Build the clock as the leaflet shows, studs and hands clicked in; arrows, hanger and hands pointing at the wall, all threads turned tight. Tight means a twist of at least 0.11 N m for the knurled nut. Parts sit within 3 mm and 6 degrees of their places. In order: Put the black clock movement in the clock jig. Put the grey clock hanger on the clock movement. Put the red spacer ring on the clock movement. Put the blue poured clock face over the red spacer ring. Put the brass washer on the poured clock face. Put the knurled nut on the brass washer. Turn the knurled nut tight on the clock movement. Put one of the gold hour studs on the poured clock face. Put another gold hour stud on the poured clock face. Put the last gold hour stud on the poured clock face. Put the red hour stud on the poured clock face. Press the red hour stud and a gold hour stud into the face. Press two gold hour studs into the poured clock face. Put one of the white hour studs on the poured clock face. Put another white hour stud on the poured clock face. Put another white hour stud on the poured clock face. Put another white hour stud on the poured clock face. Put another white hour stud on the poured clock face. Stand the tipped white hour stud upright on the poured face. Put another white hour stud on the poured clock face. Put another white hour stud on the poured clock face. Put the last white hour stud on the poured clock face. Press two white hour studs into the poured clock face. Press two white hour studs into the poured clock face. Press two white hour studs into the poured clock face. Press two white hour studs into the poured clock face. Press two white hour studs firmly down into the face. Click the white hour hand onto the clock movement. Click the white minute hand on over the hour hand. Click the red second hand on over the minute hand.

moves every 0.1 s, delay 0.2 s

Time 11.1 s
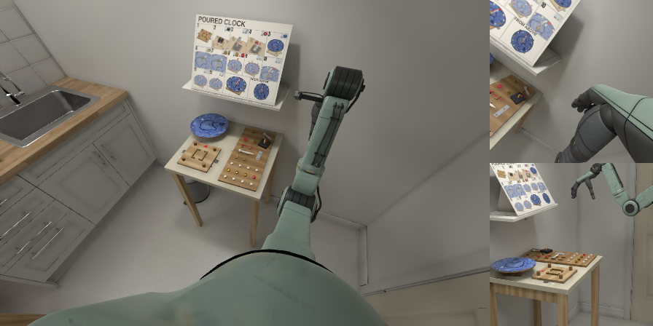C551 R566612389500600500535500594115t519487648i527625649m505626650r484626645e540625315 E521550

hold
Rm500498500
Ri497500500m500477498r500488501
Ri495500500m501448482r500451492
Ri493500499m502437455r502431465
Rm502456451r503443438
Rm502482466r504475447
Rm501496487
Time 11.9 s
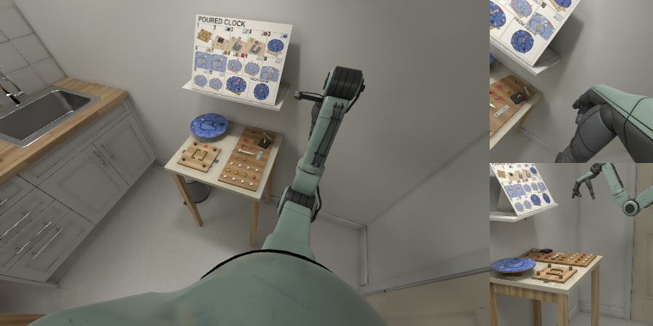C551 R566612389500600500535500594091t519487648i522623649m506570628r483573634e540625315 E521550

Rm500498492r500500492
Rm500500494
R500497500m500500496
R500490500e500491500
R500484500e500483499
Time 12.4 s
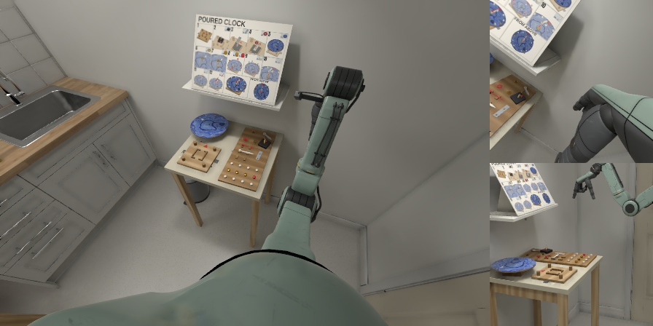C551 R566612389500600500535500594080t520487647i520621650m508552591r487549580e540625315 E521550

R500483500e499482499
R500489499e500489499
hold
hold
R507506494500500499500t500501500i500499500
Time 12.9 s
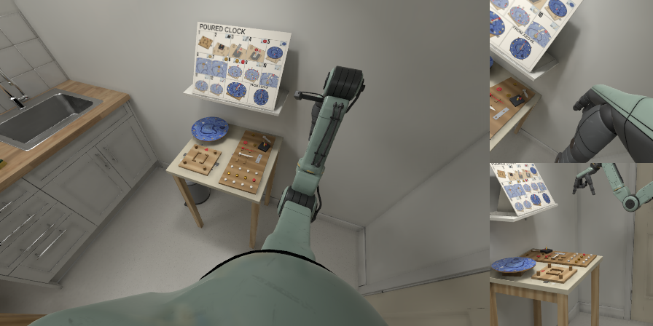C551 R566612390500600501535499594080t520487647i520621650m508553590r487548580e540625315 E521550

R516513485t500504501i500496500
R525521474500501498500t500507501i500494500
R533527465500502497500t500509501i500495499
R535531460501502496500t500510500i500498498
R534532457500501496500t500510500i500499498
